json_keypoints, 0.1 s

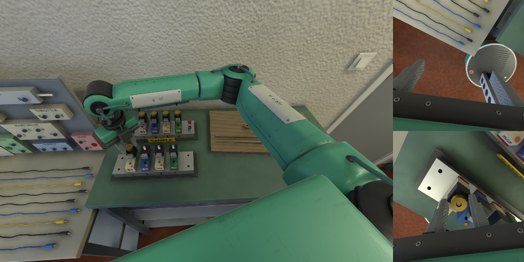R 504 94 118, 0 0 -100, 50 -87 0, 34. L 382 449 289, 0 0 -100, 0 -100 0, 110. Base. Head -20 49. Camera 128 -24 561, 62 -23 -75, -34 -94 0
{"right": {"points": [503.9, 93.3, 237.8, 490.1, 117.1, 117.9, 517.1, 70.0, 117.7]}, "left": {"points": [382.7, 449.0, 409.5, 382.5, 383.8, 289.6, 382.4, 513.8, 289.4]}, "base": [0.0, 0.0, 0.000], "head": [-0.350, 0.849]}

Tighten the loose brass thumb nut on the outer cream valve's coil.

{"right": {"points": [503.9, 94.0, 237.9, 480.0, 107.6, 117.9, 526.9, 80.4, 117.8]}, "left": {"points": [382.6, 448.7, 409.5, 382.5, 383.7, 289.5, 382.4, 513.7, 289.4]}, "base": [0.0, 0.1, 0.000]}
